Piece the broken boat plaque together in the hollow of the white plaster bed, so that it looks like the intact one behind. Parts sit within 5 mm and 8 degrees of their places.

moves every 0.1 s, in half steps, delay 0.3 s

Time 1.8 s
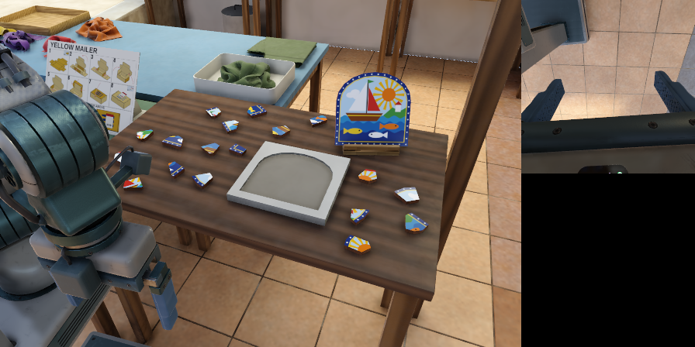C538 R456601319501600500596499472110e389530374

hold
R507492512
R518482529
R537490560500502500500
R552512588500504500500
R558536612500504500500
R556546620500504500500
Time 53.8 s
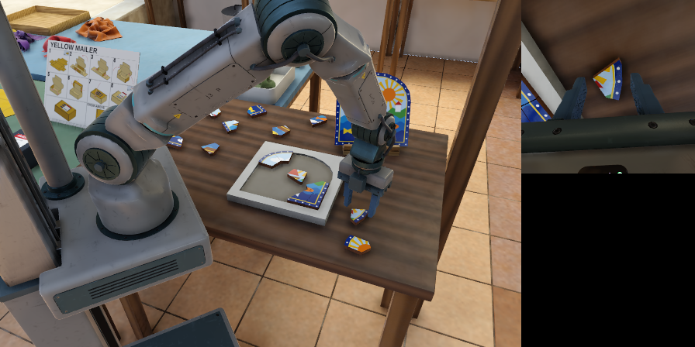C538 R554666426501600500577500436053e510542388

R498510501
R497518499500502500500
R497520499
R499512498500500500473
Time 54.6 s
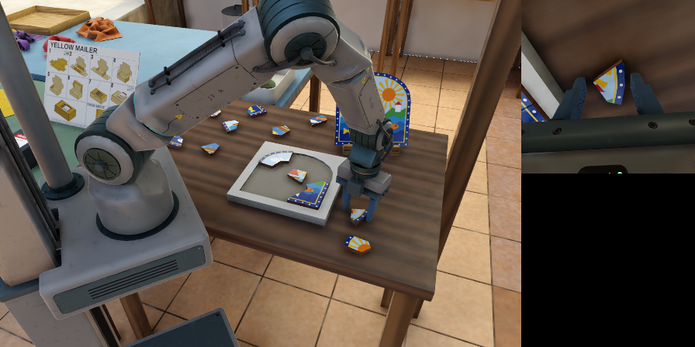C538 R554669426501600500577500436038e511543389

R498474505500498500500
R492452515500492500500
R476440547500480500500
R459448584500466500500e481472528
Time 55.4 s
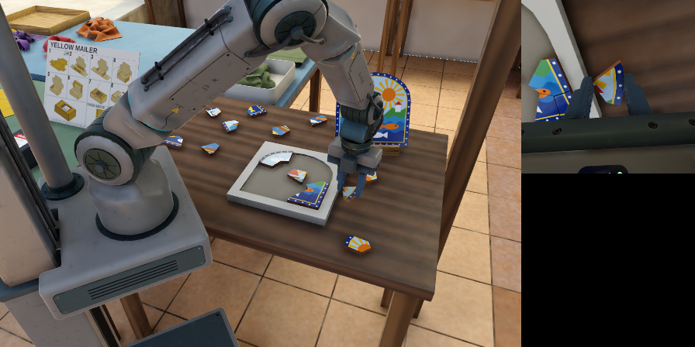C538 R547657441501600500588499453036e506536394

R471522556500476500500
R488530527501488502500
R497522506
hold
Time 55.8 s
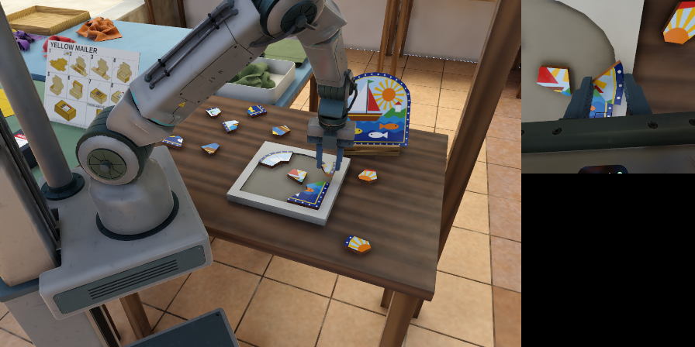C538 R538658459501600500597499478036e507538404

R500500500
R500500500
hold
R500502500
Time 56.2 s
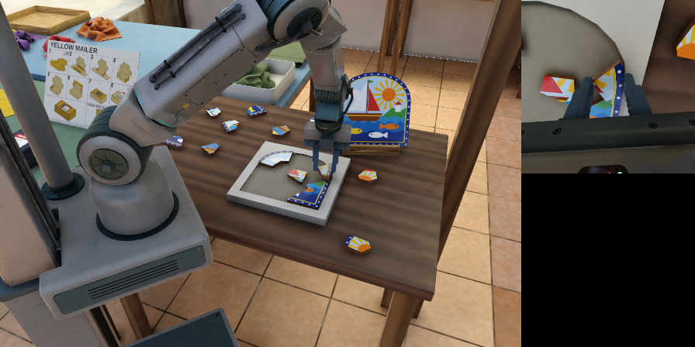C538 R537661460500600501598500479036e509540405

R500504500499502498500
R500510500
R500514500
R500518500
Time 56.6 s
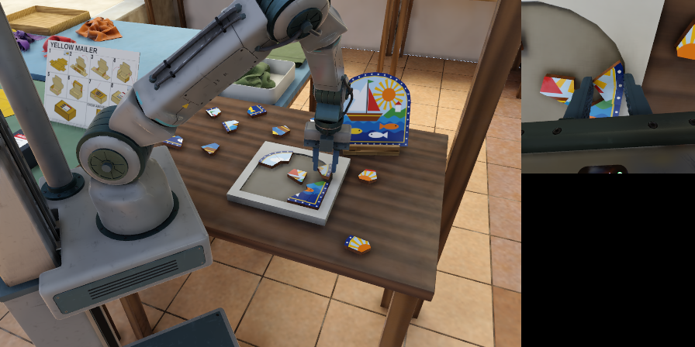C538 R537661460500600501598500479036e509540405

R500516500
R500512500
R503506496
hold
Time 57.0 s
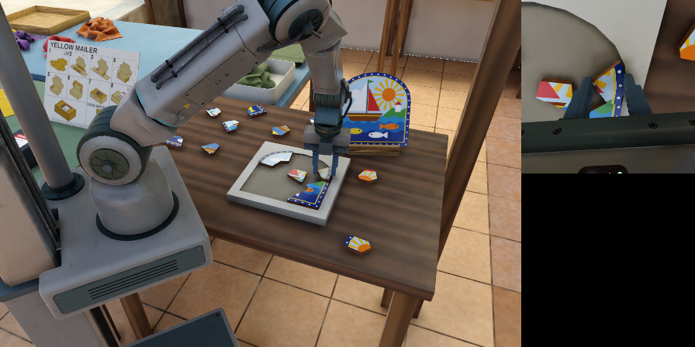C538 R538664460501600500598499478036e510541407

hold
R502498499500500500510
R500500500500500500507
R500500500
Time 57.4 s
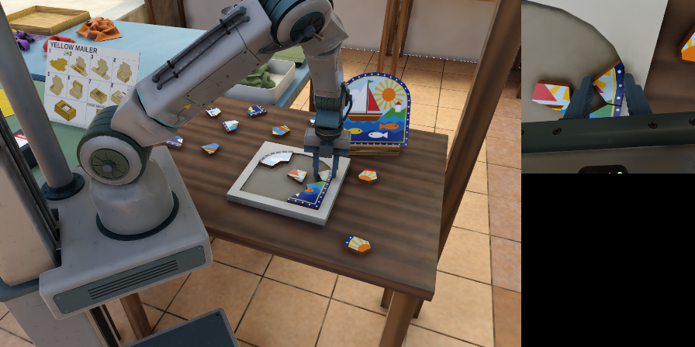C538 R538665459501600500598499478036e510542407

R500500500
hold
hold
R501484497
R501466490500502500528
